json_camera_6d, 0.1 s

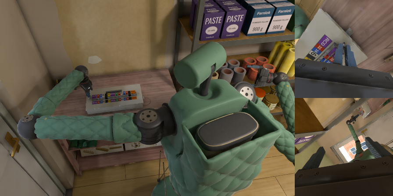R 632 -144 1350, -99 -12 7, -8 92 39, 110. L -423 -21 1507, 2 71 71, -66 -53 54, 8. Base. Camera 1139, -2 -71 -71
{"right": {"position": [0.632, -0.144, 1.350], "rotation": [0.112, -0.384, 0.917, -0.078, 0.916, 0.393], "gripper": 0.110}, "left": {"position": [-0.423, -0.021, 1.507], "rotation": [-0.755, 0.471, -0.456, -0.656, -0.526, 0.542], "gripper": 0.008}, "base": [0.000, 0.000, 0.000]}

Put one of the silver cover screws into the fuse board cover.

{"right": {"position": [0.632, -0.145, 1.350], "rotation": [0.113, -0.383, 0.917, -0.077, 0.917, 0.392], "gripper": 0.110}, "left": {"position": [-0.424, -0.020, 1.508], "rotation": [-0.756, 0.471, -0.455, -0.655, -0.526, 0.542], "gripper": 0.000}, "base": [0.000, 0.000, 0.000]}
